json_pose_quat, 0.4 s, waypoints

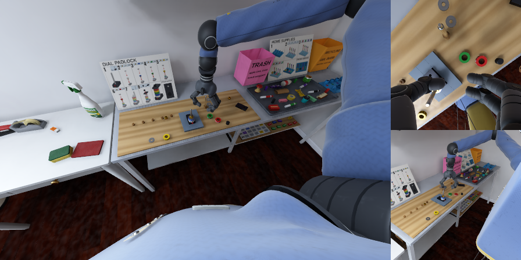R 670 -190 116, 0 1 -100, -62 -78 0, 41, tips 0 -33 159, 15 31 160, -15 31 160. Base. Camera 130 -21 637, 60 -13 -79, -21 -98 0
{"arm": {"position": [0.670, -0.190, 0.116], "rotation": [0.003, -0.944, 0.331, 0.003], "gripper": 0.041, "thumb": [0.000, -0.033, 0.159], "index": [0.015, 0.031, 0.160], "middle": [-0.015, 0.031, 0.160]}, "base": [0.000, 0.000, 0.000]}

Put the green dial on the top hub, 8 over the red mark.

{"arm": {"position": [0.674, -0.201, 0.100], "rotation": [0.003, -0.816, 0.579, 0.003], "index": [0.015, 0.030, 0.160]}}
